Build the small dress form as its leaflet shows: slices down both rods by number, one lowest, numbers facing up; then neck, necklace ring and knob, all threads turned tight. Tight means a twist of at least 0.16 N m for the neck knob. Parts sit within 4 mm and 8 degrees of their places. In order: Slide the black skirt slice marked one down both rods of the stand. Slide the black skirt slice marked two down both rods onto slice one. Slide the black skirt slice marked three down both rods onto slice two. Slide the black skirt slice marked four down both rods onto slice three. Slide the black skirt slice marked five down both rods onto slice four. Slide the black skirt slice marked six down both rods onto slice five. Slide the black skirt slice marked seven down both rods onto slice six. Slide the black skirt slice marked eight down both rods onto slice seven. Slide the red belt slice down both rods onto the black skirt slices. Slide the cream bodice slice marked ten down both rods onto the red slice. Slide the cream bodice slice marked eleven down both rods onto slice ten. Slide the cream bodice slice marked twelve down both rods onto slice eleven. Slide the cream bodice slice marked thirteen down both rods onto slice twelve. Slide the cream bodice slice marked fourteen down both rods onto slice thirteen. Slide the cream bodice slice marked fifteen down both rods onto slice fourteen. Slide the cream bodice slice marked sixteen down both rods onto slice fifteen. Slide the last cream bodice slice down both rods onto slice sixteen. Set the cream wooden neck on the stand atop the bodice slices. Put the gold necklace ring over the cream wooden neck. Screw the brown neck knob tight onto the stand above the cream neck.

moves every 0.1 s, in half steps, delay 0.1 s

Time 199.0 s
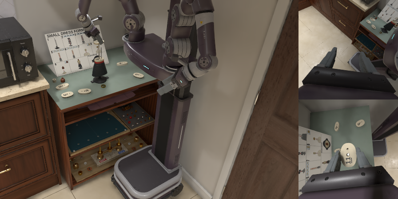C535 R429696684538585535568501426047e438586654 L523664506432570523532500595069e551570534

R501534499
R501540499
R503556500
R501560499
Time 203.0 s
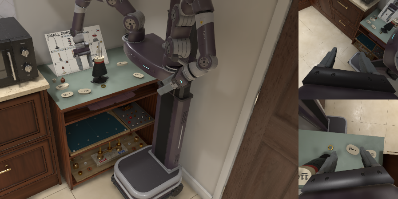C535 R412728648526589463434488426071e422612661 L523664506432570523532500595069e551570534

R482516478496540502500
R484516479497540500500
R482514481496540499500
R482514481496540499500
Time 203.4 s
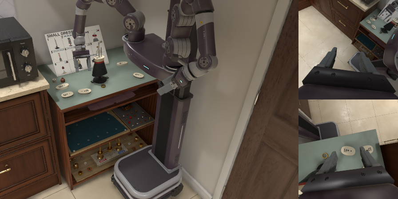C535 R408731643514588454415487448071e422615662 L523664506432570523532500595069e551570534

R482514481496540499500
R481514482496540499500
R480514484496540499500
R480514484497540497500
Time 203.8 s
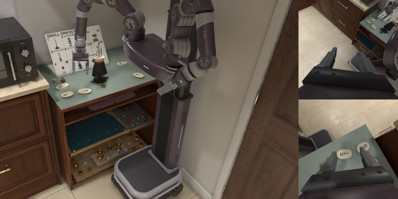C535 R403734639501586449404487476071e422618662 L523664506432570523532500595069e551570534

R478514485497540497500
R478514485497540497500
R481514485497540497500
R480514486497540497500
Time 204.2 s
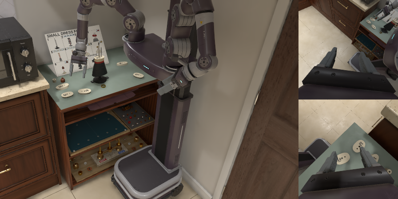C535 R398737636488585448401489505071e422621661 L523664506432570523532500595069e551570534

R480516489498540496500
R480516489498540496500
R480514489497538497500
R481514491497538497500
